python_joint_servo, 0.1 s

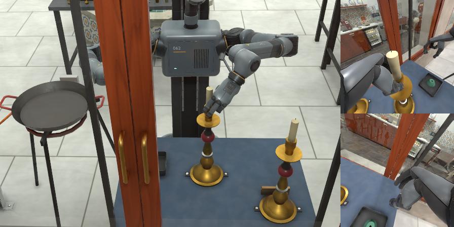R joints 71 76 -51 85 -94 65 -143, 653 -227 266, 4 25 -97, 100 -9 1, 40, tips 17 18 124, 26 75 125, 6 75 125, -13 41 67. L joints 95 65 -67 94 110 -59 38, 631 55 355, -19 -43 -88, -92 39 1, 27, tips 16 -26 123, 26 -69 124, 6 -70 124, -13 -41 58. Torso joints 520. Base. Camera 1890 -48 1314, -79 -3 -61, -1 100 -3
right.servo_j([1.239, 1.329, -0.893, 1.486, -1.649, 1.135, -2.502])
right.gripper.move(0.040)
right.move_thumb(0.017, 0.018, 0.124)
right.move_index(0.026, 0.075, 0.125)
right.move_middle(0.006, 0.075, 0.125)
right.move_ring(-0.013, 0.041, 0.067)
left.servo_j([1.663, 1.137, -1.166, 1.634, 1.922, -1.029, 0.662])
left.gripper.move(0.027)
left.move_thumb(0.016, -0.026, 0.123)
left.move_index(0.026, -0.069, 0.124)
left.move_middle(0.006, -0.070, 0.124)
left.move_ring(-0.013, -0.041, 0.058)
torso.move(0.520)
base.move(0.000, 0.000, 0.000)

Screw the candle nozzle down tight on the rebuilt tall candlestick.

right.servo_j([1.235, 1.332, -0.892, 1.486, -1.645, 1.133, -2.506])
right.move_index(0.026, 0.076, 0.125)
right.move_middle(0.006, 0.076, 0.125)
right.move_ring(-0.013, 0.041, 0.066)
left.servo_j([1.570, 0.932, -0.943, 1.312, 2.071, -1.308, 0.167])
left.gripper.move(0.013)
left.move_thumb(0.020, -0.058, 0.111)
left.move_index(0.025, -0.053, 0.119)
left.move_middle(0.006, -0.052, 0.117)
left.move_ring(-0.013, -0.042, 0.057)
